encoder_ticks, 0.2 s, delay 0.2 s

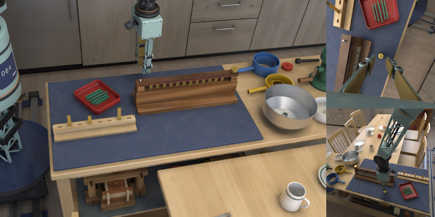R joints -14 39 119 0 23 -24, 675 155 118, 0 0 -100, -62 78 0, 44. Torso joints 166. Base. Camera 1019 -1042 1081, -14 70 -69, 96 27 8
1893,2488,3398,2044,2309,1770,44,166,0,0,2048

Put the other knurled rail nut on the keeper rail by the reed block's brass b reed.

1893,2507,3400,2045,2288,1711,44,166,0,0,2048
